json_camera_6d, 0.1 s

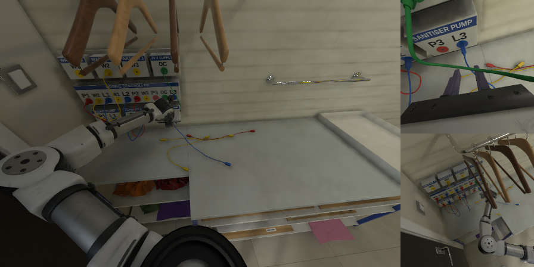R -158 -66 749, -4 14 99, 100 -5 5, 32. Base. Camera 610, 0 -74 -67
{"arm": {"position": [-0.158, -0.066, 0.749], "rotation": [-0.058, -0.988, 0.140, 0.997, -0.051, 0.050], "gripper": 0.032}, "base": [0.000, 0.000, 0.000]}

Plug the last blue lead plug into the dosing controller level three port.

{"arm": {"position": [-0.150, -0.027, 0.702], "rotation": [0.070, -0.988, 0.137, 0.995, 0.061, -0.074], "gripper": 0.032}, "base": [0.000, 0.000, 0.000]}
